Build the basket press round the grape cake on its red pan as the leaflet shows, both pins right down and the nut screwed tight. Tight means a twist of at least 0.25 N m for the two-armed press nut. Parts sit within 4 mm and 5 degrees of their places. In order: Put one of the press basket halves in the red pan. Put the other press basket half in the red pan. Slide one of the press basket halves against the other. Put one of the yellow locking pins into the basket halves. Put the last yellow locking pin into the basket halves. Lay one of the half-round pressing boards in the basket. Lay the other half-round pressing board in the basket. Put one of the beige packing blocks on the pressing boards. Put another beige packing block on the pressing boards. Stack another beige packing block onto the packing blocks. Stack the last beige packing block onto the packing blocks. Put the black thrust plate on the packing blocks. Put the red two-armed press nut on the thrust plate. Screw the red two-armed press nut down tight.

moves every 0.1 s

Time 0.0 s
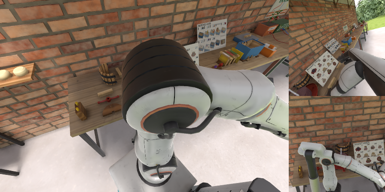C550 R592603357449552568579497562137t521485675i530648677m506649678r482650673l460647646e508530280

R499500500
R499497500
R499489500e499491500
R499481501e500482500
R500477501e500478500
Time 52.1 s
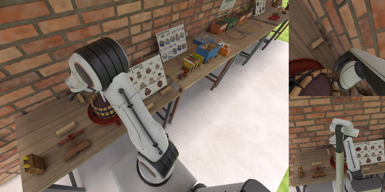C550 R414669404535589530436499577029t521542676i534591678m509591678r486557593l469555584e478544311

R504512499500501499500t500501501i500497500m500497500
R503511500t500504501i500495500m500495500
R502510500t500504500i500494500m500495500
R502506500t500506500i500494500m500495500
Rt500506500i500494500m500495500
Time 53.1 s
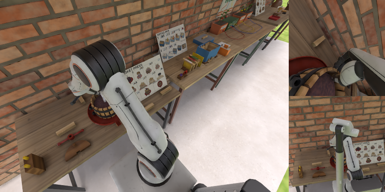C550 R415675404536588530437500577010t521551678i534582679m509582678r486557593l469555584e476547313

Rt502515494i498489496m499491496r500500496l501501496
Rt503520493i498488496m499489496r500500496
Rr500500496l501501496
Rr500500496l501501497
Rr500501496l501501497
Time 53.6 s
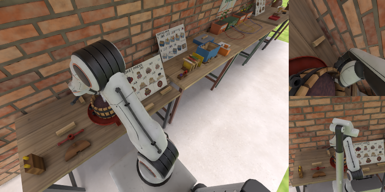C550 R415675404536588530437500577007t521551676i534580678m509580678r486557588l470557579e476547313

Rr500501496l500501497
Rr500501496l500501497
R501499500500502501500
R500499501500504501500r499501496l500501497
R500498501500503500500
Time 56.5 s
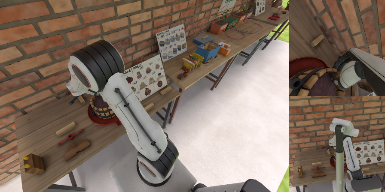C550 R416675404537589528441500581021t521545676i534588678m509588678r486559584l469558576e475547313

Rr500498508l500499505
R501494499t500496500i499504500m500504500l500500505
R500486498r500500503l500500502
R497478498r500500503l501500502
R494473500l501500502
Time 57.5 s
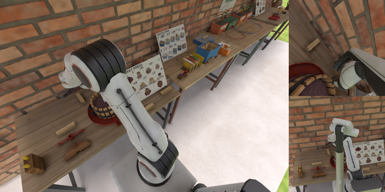C550 R411663406537589527441500581029t521542676i533592678m509592678r486557594l469556584e477545311

hold
hold
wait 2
R502500500
hold
hold
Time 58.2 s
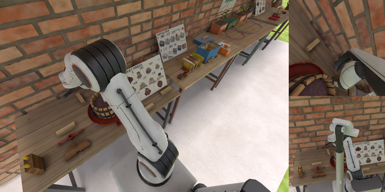C550 R411664406537589528441500581029t521542676i533592678m509592678r486557594l469556584e477545311

R501499500
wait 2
Rt500494502i500508502m499495497
Rt500477504i497527504m498478480
Rt500460502i494543501m498470455
Rt501456498i490544496m500480443
Rt501466496i493530494m501492450
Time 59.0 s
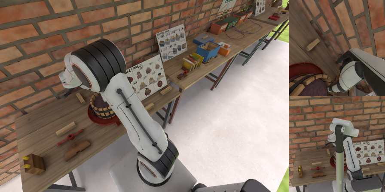C550 R411664406537589528441500581072t521505679i527633680m507562634r486557594l469556584e477545311

Rt500479496i494515496m501500474
Rm501499489
Rt500497499
hold
R500499498t500502501i500497501m500500499
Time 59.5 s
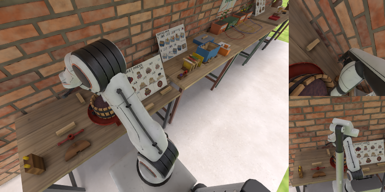C550 R411664406537589528441500581100t521484675i522648676m509562606r486557594l469556584e477545311

R496497493500499500500t500508502i500492502
R491495486501497499500t500513502i500489502
R484493476502495498500t500513501i500487501
R478493467502493497500t500509500i500489500
R474494461501492496500i500490500
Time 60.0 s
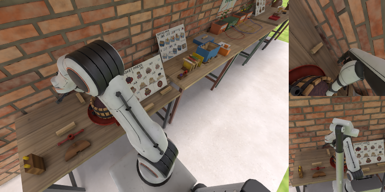C550 R404661397537587532435500576077t521499678i522632678m509562605r486557594l469556584e476544306

R472497457501491496500i500489499
R472499456501491497500t500501498i500489500
R472501455501491497500t500507499i500489500
R473502456501491497500t500510499i500487500
R473503456500491498500t500511500i500488500
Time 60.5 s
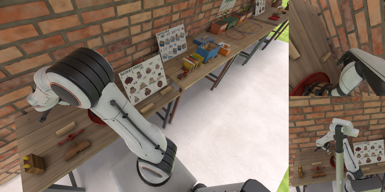C550 R388661373537583542423502564060t522507677i522615678m509562605r486557594l469556584e471544298

R474503456500491499500t500512500i500488500
R474503456500490499500t500512500i500490500
R474503456500491499500t500511500i500495500
R474503455499491499500t500511500i500496500
R475503455498491500500t500511500
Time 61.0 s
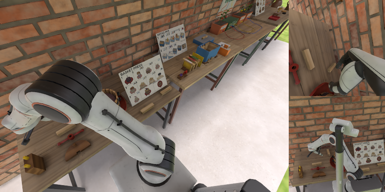C550 R373663349531582548413504550037t522524677i522602678m509562605r486557594l469556584e466546290

R475503455498491501500t499500500
R476503455498491501500t500505499i500491498m500500498r500500498l501500498
R476503456498491501500t500503500i499499500m500500501r499500500l501500500
R476503457498491502500t501506499i500496499m500500499r500500499
R476503456497492502500t501511498i501492498m500500496r500501497l500501498
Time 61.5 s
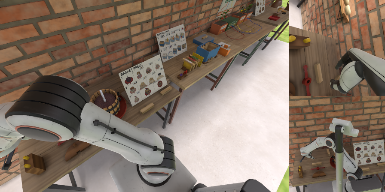C550 R358665325522583551406504534027t521532676i522598678m509561605r486557593l470556584e461548282

R476502456497492502500t500499500i500501500m500501501r500500501l500500501
R477503456496491503500t500502500i500499500m500500501r499500500l500500499
R477502455496491503500t499496502i499508502m500500503r500500502l500499502
R478502456496492503500i499504501m500500501r500500501
R480502460496492503500
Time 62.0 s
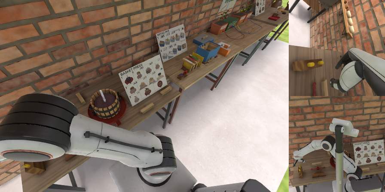C550 R344667300511586549402502519026t521533677i522599678m509561605r486557593l469555584e457552275

R483502467496493503500
R488501476497495502500
R493500485498497502500
R497499492
hold
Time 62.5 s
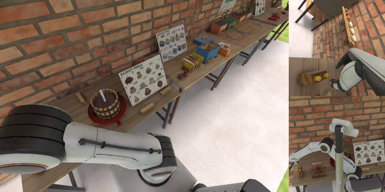C550 R338668288505588547401500511027t521533677i521600678m509562605r486557594l469555585e455554272

hold
hold
hold
R503507503t500502500i500499500
R504515504t500505500i500496500
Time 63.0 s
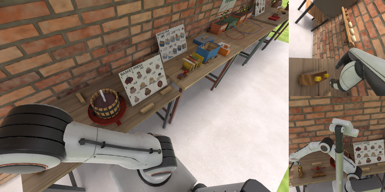C550 R338669288505588546401499511027t521533677i522600678m509562605r486557594l469555585e455554272

R504519505t500504499i500497499
R504518505500499500500t500508498i500493498m500500498r500501497l501501498
R504518504t500504500i500495500m500500501r500501500l501500500
R503515503500500500500t500501500i500498500m499500500
R501512502t500504499i500495499m500500498r500500498l500500498
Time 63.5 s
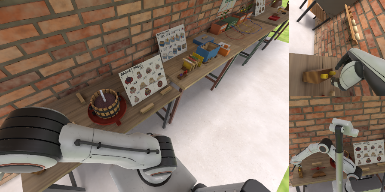C550 R339680291505588546401500510016t521540676i522594678m509561605r486558593l470555584e451558272

R501510502t500502500i500498500m500500501r500500501l500500501
R502506502t500502501i499498501m500500501l500500501
Rt500501501
Rt500503500i500496500
Rt500505500i501494500
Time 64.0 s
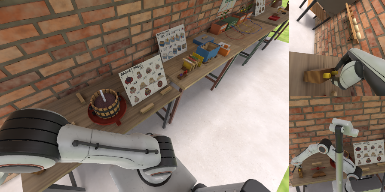C550 R339683291505588546401500510012t522544677i522591678m509561605r486557594l470555585e450559273

hold
Rt500504500i500495500
R501499500t500504500i500494500
Rt500504500i500494500
Rt500504500i501494500
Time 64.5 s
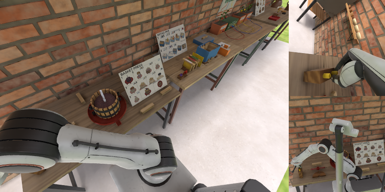C550 R339683291505588546401500510002t522549677i522583679m509561605r486557594l470555585e450559273

Rt500504498i501495498r500500499l501500499
Rt501510497i502489496m500500496r500500496l501500496
R501498500t501516494i502484493
R501491500i502485495m500500495r500500496l501501496
R501483500t501517495m500500495r500500496l501501496
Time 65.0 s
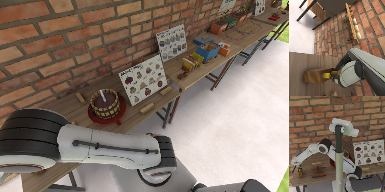C550 R339682291505588547401500510000t522550676i523581678m509562601r486557590l470556581e451559273

R501477500i503485495r500500496
R501474500m500500496r500501496l500501497
R501472500t502515495m500500496r500501496l500501497
R502472500
R501472500m500500496r499501496l500501497
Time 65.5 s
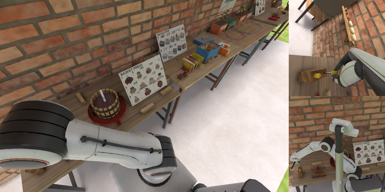C550 R339668291504588546401499510000t522551676i523582678m509562595r486558584l470558576e456553273

R501472500m500500496r499501496l500501497
R501472500
R501474500m500501497r500502498l500501498
R501479500
R501484500
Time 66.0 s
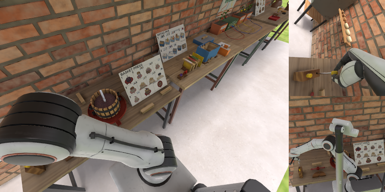C550 R339655291504588546401500510000t522551676i523582678m509563590r486560580l469559572e461549274

R501491500
R501496500
hold
hold
R506497507500502500500
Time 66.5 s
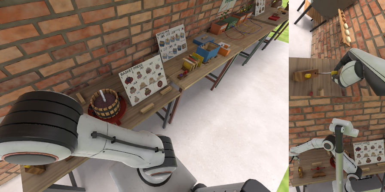C550 R339652291505588546401500511000t522551676i523582678m509563590r486560580l469559572e462548274

R512495515500505500500
R519493524499507500500
R524492530500508500500
R528491535500510500500
R531491538500512500500
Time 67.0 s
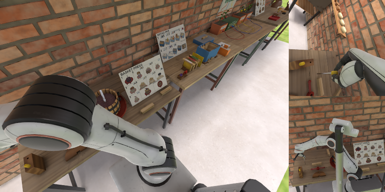C550 R351649307511589544403499526000t522551676i523582678m509563590r486560580l469559572e469543278

R532491538501512500500
R533492539501512500500
R533492539501512500500
R534492539501512500500
R534492538501511499500
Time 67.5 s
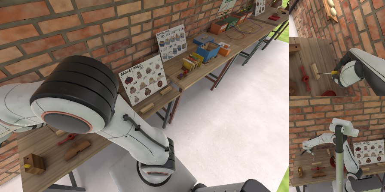C550 R369645328520589541411498546000t522551676i523582678m509563590r486560580l469559572e478538283

R535492539501512499500t503515495m500501499r499501499
R534492538501512500500
R534492538502512500500
R535493538502512500500
R535493537501511500500
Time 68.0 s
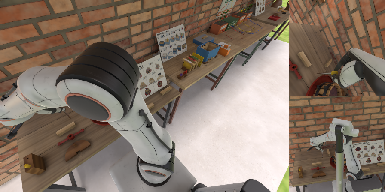C550 R388641348527589537424497565001t522551676i524582678m509564589r485561579l469559572e487535286

R536493537501511499500
R535492536502511499500
R532494532502510500500
R528494528501509500500
R521496520501507500500
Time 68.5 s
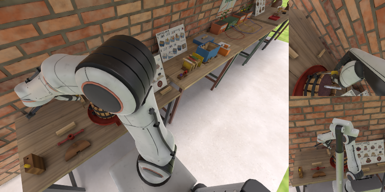C550 R404638366533589531437496577001t522551676i524582678m509564589r485561579l469559572e493533289

R514497513501505499500
R507498506501502499500
hold
hold
hold
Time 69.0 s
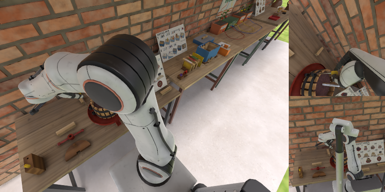C550 R407638368535588531439496579001t522551676i524582678m509564589r485561579l469559572e494533289

hold
R502500500
R503502501
R503504501
R503504501501500501500
R503504501
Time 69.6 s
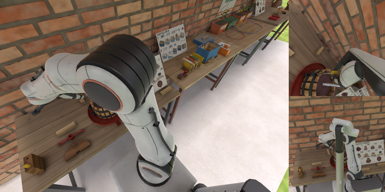C550 R407640368535588532439495579001t522551676i524582678m509564589r485561579l469559572e493533289

R503504501
R503505502
R503505501
R503504501
R502502500
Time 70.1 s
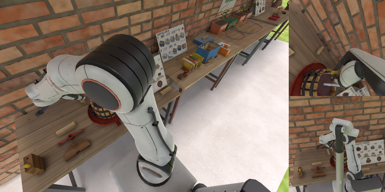C550 R408643369534588532439495579001t522551676i524582678m509564589r485561579l469559572e493533290

R502502500
R501502500
R501502500
R501501500
R501502500
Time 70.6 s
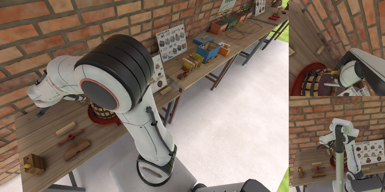C550 R408644369534588532439495579001t522551676i524582678m509564589r485561579l469559572e492534290

R501504500
R501505500
R501504500
R502504500
R502505500
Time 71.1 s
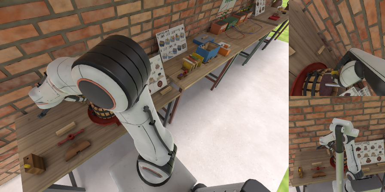C550 R408647369534588532439495579001t522551676i524582678m509564589r485561579l469559572e491534291

R501505500
R501505500t504515495
R501505499
R502505500
R502504500
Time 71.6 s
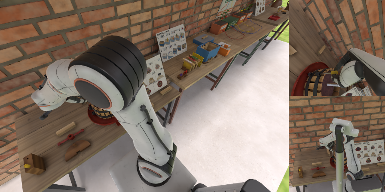C550 R408650369534588532439495579001t524551676i524582678m509564589r485561579l469559572e489535291

R501504500
R501505500
R501505500t501514496
R501505500
R501505500
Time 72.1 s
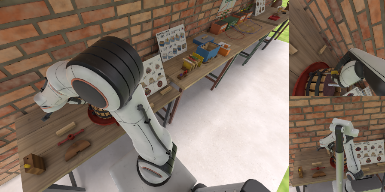C550 R408653369534588532439495579001t524551676i524582678m509564589r485561579l469559572e487535292

R501505500
R501504500
R501504500
R501504500
R502505500
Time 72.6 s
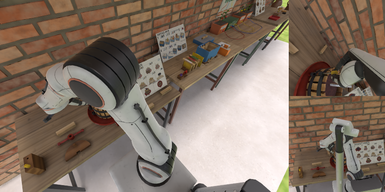C550 R408656369534588532439495579001t524551676i524582678m509564589r485561579l469559572e486536293

R502505500
R501505500
R501505500
R501505500
R501504500
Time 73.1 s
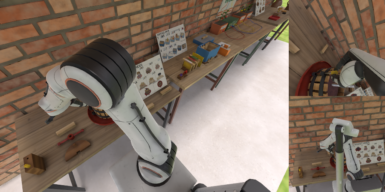C550 R408660369534588532439495579001t524551676i524582678m509564589r485561579l469559572e484537294

R501504500
R501505499
R502505500
R502505500
R501505500
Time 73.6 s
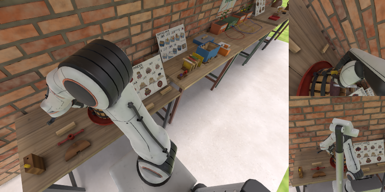C550 R408662369534588532439495579001t524551676i524582678m509564589r485561579l469559572e482538294

R501505500
R501505500
R502505500
R502504500
R501504500
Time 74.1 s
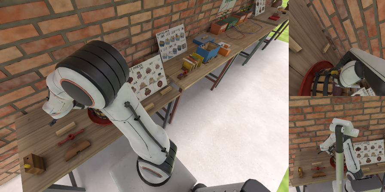C550 R408666369534588532439495579001t524551676i524582678m509564589r485561579l469559572e480538295

R501505500
R501505500
R501505500
R501504500
R501504500
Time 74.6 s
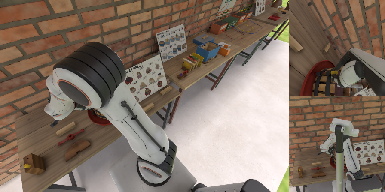C550 R408669369534588532439495579001t524551676i524582678m509564589r485561579l469559572e478540296

R501505500
R501505500
R501503500
R501499500
hold
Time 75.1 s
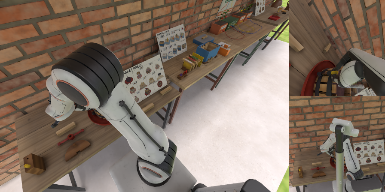C550 R408670369534588532439495579001t523551676i523582678m509564589r485561579l469559572e477540296

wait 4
Rt500508498i501491497
Rt500501500i500499500
Rt500499500i500501500
Rt500499500i500502500
Rt500498500i500502500
Rt501498500i500503500
Rt500494500i499506500m500500503r500499502l500499502
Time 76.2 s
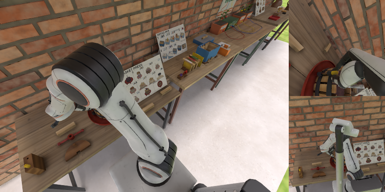C550 R408670369534588532439495579006t523548677i523584678m509564589r485561579l469559572e478540296

Rt499496500m500498509r500497509l501497508
Rm500499506r500499507l501498505
Ri499501500m500498509r500499504l502496505
R501496499t499497500i499502500m500501505r500500503l501499506
R501490498m499502505
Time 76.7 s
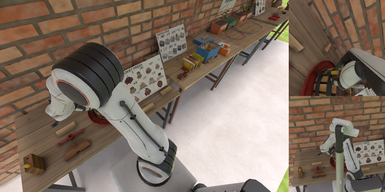C550 R408670369534588532439495579011t522544677i522590678m509562599r486559587l470555579e478540296

R500483498m500500503r500500503
R499478497m500500503r500500503l500500502
R498477497r500500503
R499481498m500500502
R500489499r500499502l501500500
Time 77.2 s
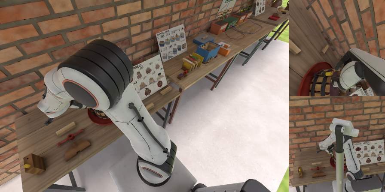C550 R407660368534588532439494579016t522541677i522592679m509563604r486558592l469555585e483537293

R501495499m500499502
R501498500
hold
hold
R496500493501499500500t500496500i500504499
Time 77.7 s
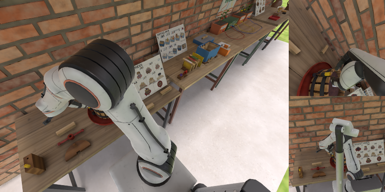C550 R407659368534588532439495579015t522541677i522592679m509562605r486557593l470555585e484537293

R489501485501498499500t500492500i500508499
R481502475501496497500
R476504467501494496500
R473505461502493496500
R470505457502492497500
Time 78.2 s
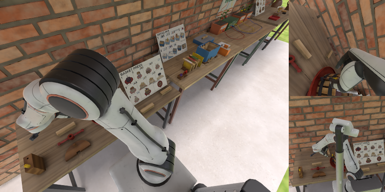C550 R396660354536585538432496573027t521533677i522600678m509562606r486557593l470555585e477539289

R470505456501492497500
R471505457500493497500
R471504457500493498500
R471504456500492499500
R472504456499492499500
